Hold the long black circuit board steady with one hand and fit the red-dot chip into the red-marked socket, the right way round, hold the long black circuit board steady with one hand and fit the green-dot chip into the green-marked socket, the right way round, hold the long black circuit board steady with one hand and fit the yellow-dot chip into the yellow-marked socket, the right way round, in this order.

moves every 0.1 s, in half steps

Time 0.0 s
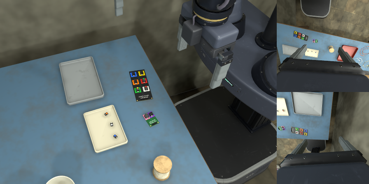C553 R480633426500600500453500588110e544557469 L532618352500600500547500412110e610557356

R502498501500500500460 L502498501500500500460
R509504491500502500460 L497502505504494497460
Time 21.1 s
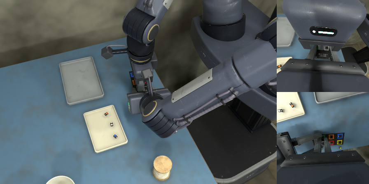C553 R503677384500600500479500598009e541569431 L504678383483557580598500521041e567587338

hold
hold
R499502502
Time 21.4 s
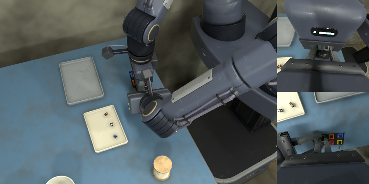C553 R503677384500600500479500598009e541569431 L504678383483557580598500521041e567587338

R499506502
R499506502
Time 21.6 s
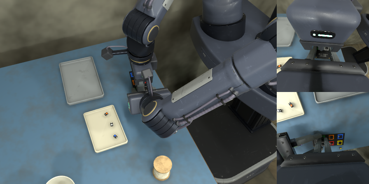C553 R502678384500600500479500598009e541569430 L504678383483557580598500521041e567587338

R500504500
R502502501
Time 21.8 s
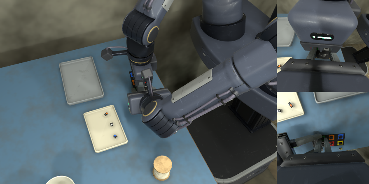C553 R502678384500600500479500598009e540569430 L504678383483557580598500521041e567587338

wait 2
R501506503
R501512503
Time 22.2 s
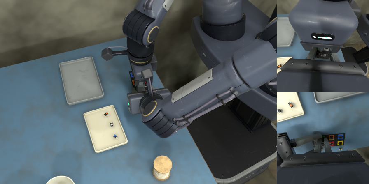C553 R502678384500600500479500598009e540569430 L504678383483557580598500521041e567587338

R501514503
R501516503
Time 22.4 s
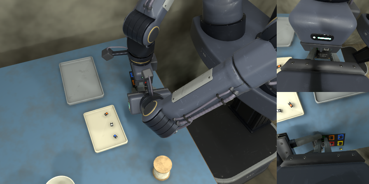C553 R502679384500600500479500598009e540569430 L504678383483557580598500521041e567587338

R501508503
R501500503
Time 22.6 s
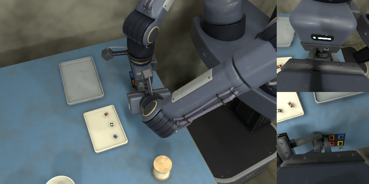C553 R502679384500600500479500598009e540569430 L504678383483557580598500521041e567587338

R501498503
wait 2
R502498501500500500510
R502498501500500500508
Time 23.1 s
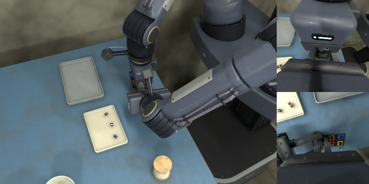C553 R502679384500600500479500598009e540569430 L504678383483557580598500521041e567587338

hold
hold
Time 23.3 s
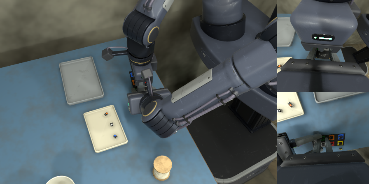C553 R503679384500600500479500598019e540569430 L504678383483557580598500521041e567587338

hold
R499500502
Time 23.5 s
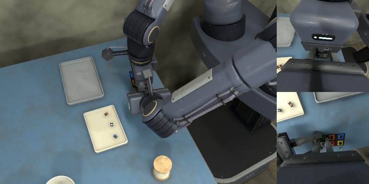C553 R503678384500600500479500598017e540569430 L504678383483557580598500521041e567587338

R499496502
R499490502
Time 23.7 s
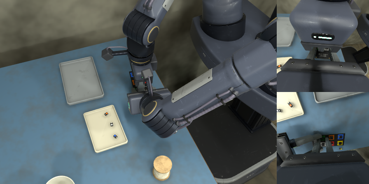C553 R502678384500600500479500598017e540569430 L504678383483557580598500521041e567587338

R504488506
R508488517
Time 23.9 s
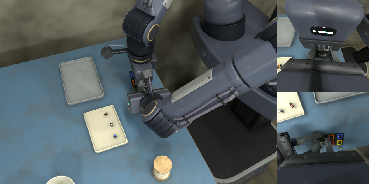C553 R503677384500600500479500598017e541568431 L504678383483557580598500521041e567587338

R513490533
R521494550
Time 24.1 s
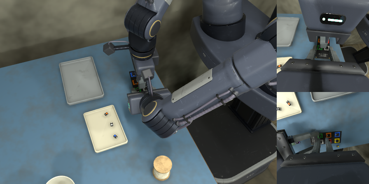C553 R504676388500600500479500598017e542567434 L504678383483557580598500521041e567587338

R525500556
R525500558
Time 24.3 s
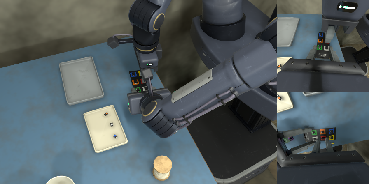C553 R507676394500600500479500598017e543564438 L504678383483557580598500521041e567587338

R521502550
R515508538
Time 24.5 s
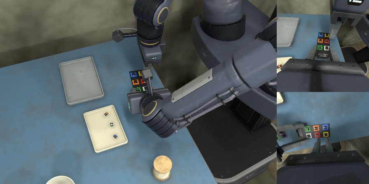C553 R509676399500600500479500598017e544562442 L504678383483557580598500521041e567587338

R509512524
R506512512
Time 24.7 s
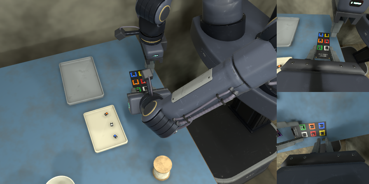C553 R510677402500600500479500598017e544561443 L504678383483557580598500521041e567587338

R503510504
R500508500
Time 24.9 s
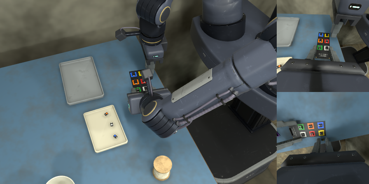C553 R510679403500600500479500598017e544562443 L504678383483557580598500521041e567587338

hold
hold
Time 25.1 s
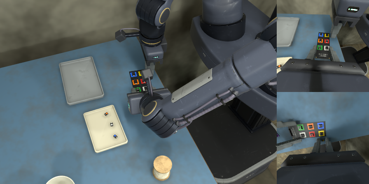C553 R510679402500600500479500598017e544562442 L504678383483557580598500521041e567587338

hold
R502500501500500500483
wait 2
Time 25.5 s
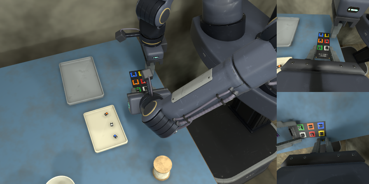C553 R510679402500600500479500598011e544562442 L504678383483557580598500521041e567587338

hold
hold
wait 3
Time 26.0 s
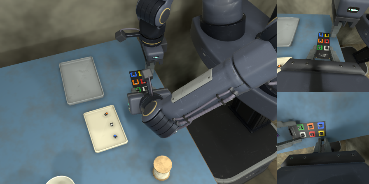C553 R510679402500600500479500598009e544562442 L504678383483557580598500521041e567587338

R499492502
R497484501
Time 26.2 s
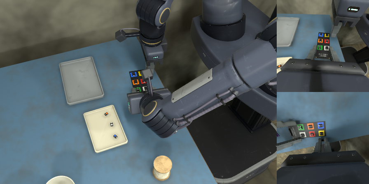C553 R510679402500600500479500598009e544562442 L504678383483557580598500521041e567587338

R490482498
R481486493
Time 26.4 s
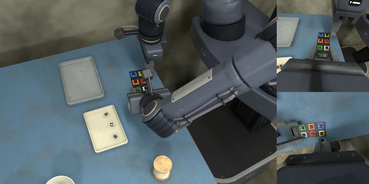C553 R509677402500600500479500598009e544561443 L504678383483557580598500521041e567587338

R475494493
R477502493
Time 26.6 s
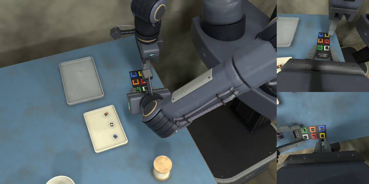C553 R506676401500600500479500598009e543562443 L504678383483557580598500521041e567587338

R486506498
R496506500
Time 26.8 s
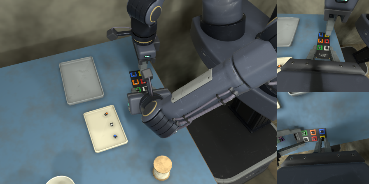C553 R504677401500600500479500598009e542563442 L504678383483557580598500521041e567587338

hold
hold
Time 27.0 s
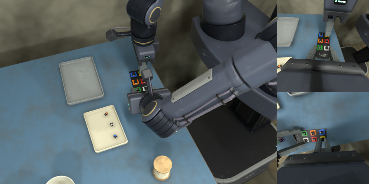C553 R504677401500600500479500598009e541563442 L504678383483557580598500521041e567587338

hold
R502502501
R502506501e504504491
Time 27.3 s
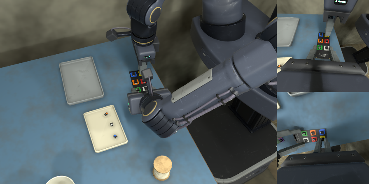C553 R504677401500600500479500598009e541563442 L504678383483557580598500521041e567587338

R499508502
R500506500
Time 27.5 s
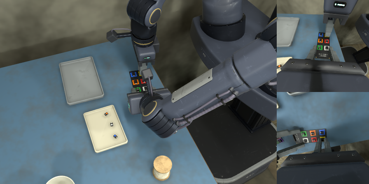C553 R504678401500600500479500598009e542564440 L504678383483557580598500521041e567587338

hold
R502502501
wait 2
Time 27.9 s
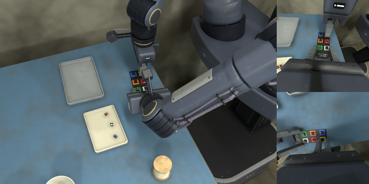C553 R504678401500600500479500598009e542564440 L504678383483557580598500521041e567587338

R502508501
R502512501
R502514501
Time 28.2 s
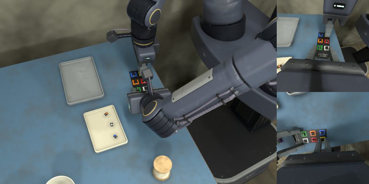C553 R504678401500600500479500598009e542564440 L504678383483557580598500521041e567587338

R501516503
R502508501
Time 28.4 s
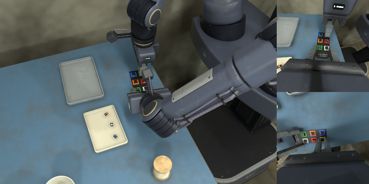C553 R504679401500600500479500598009e542564440 L504678383483557580598500521041e567587338

R502500501
hold
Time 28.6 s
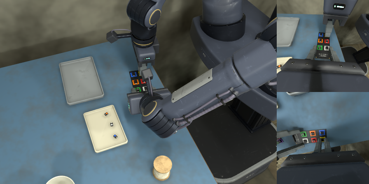C553 R504679401500600500479500598009e542564440 L504678383483557580598500521041e567587338

hold
R502500501500502500510
R502500501500502500508
hold
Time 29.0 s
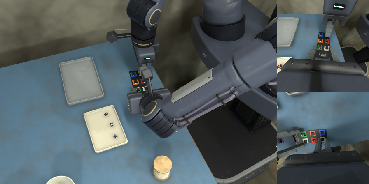C553 R504679401500600500480500598009e542564440 L504678383483557580598500521041e567587338

hold
hold
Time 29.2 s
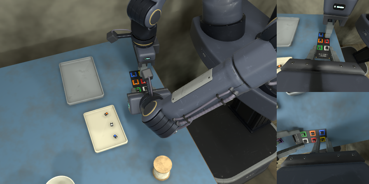C553 R505679401500600500480500598019e542564440 L504678383483557580598500521041e567587338

R499498502
R499496502
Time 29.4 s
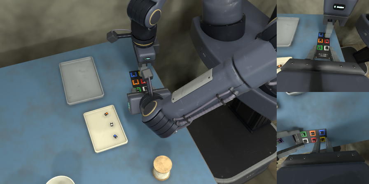C553 R505679401500600500480500598017e542564440 L504678383483557580598500521041e567587338

R499490502 L503512499
R502480501 L503504499
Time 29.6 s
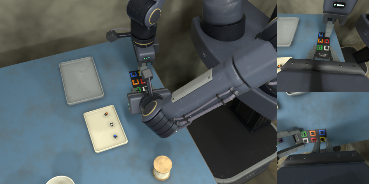C553 R504678401500600500480500598017e542563441 L504678382483557580598500521041e567587338

R501464503 L503492504
R499450506 L503478504
